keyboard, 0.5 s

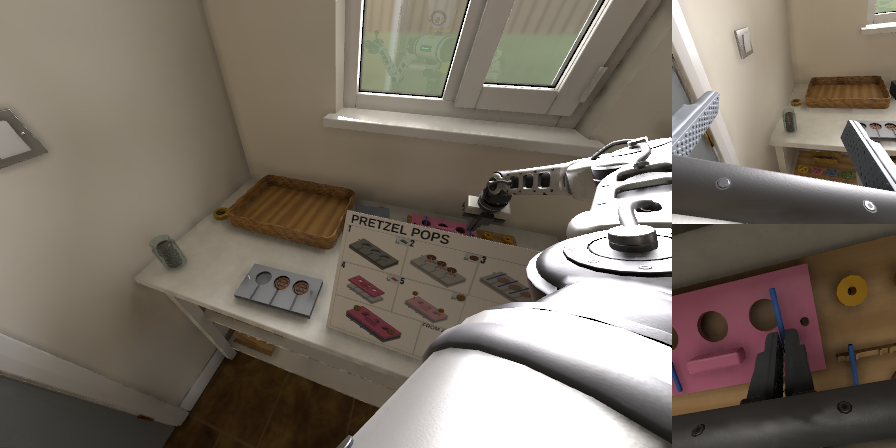R 449 504 546, 9 96 26, 95 0 -32, 4. L -518 151 -91, 6 7 100, 93 35 -8, 110. Base. Head -36 42. Camera 574, 0 67 74, 100 0 0

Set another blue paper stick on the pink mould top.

R> a10 f25 w15 z2
